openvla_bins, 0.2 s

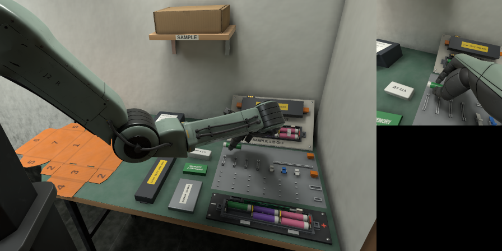R 162 63 878, -34 69 64, 39 -51 76, 4, tips 20 38 149, 21 69 150, 8 52 79, -13 50 70. Base. Camera 578, -6 -86 -51

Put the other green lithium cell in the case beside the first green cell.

126 130 114 128 158 150 0 128 131 127 128 125 127 128 129 127 128 128 127 128 128 128
